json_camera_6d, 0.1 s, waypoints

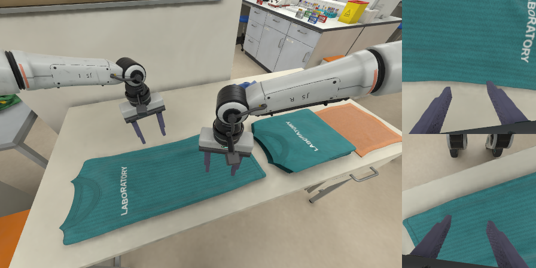R 62 113 503, 0 66 75, -99 -12 10, 70. L -186 7 608, 0 66 75, -86 38 -33, 70. Base. Head 0 49. Camera 1369, 0 -66 -75
{"right": {"position": [0.062, 0.113, 0.503], "rotation": [-0.156, 0.744, -0.649, -0.988, -0.115, 0.105], "gripper": 0.070}, "left": {"position": [-0.186, 0.007, 0.608], "rotation": [0.503, 0.651, -0.568, -0.864, 0.380, -0.329], "gripper": 0.070}, "base": [0.000, 0.000, 0.000], "head": [0.001, 0.850]}

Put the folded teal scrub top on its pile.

{"right": {"position": [-0.006, 0.154, 0.491], "rotation": [0.091, 0.750, -0.655, -0.996, 0.066, -0.062], "gripper": 0.070}, "left": {"position": [-0.164, 0.018, 0.617], "rotation": [0.442, 0.676, -0.590, -0.897, 0.334, -0.289], "gripper": 0.070}, "base": [0.000, 0.000, 0.000], "head": [0.006, 0.848]}
